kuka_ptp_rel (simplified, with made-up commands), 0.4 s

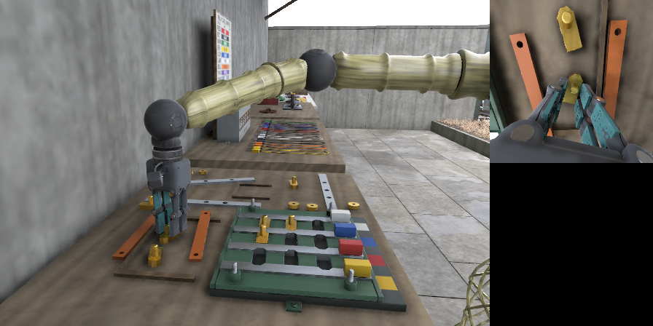R joints 93 18 72 57 102 78 -19, 972 -89 33, 0 0 -100, 84 -55 0, 24. Torso joints 648. Base. Camera 907 664 373, -13 -96 -26, -99 13 1

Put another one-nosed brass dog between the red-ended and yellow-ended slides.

PTP_REL {A1 0.01, A2 0.01, A3 0.03, A4 -0.03, A5 0.03, A6 0.04, A7 -0.05}
GRIP(0.5)
